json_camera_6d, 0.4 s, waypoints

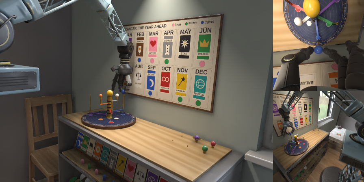R -86 -8 1362, -5 99 16, -57 -16 81, 30, tips 0 -28 175, 30 94 177, 0 26 177, -30 95 176. Camera 1301, 5 -99 -16
{"arm": {"position": [-0.086, -0.008, 1.362], "rotation": [-0.820, 0.048, -0.571, -0.571, -0.162, 0.805], "gripper": 0.030, "thumb": [0.000, -0.028, 0.175], "index": [0.030, 0.094, 0.177], "middle": [0.000, 0.026, 0.177], "ring": [-0.030, 0.095, 0.176]}}

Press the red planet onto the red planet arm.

{"arm": {"position": [-0.051, -0.039, 1.325], "rotation": [-0.814, 0.051, -0.578, -0.578, -0.161, 0.800], "gripper": 0.040, "thumb": [0.000, -0.033, 0.175], "index": [0.030, 0.117, 0.163], "middle": [0.000, 0.030, 0.178], "ring": [-0.030, 0.118, 0.162]}}
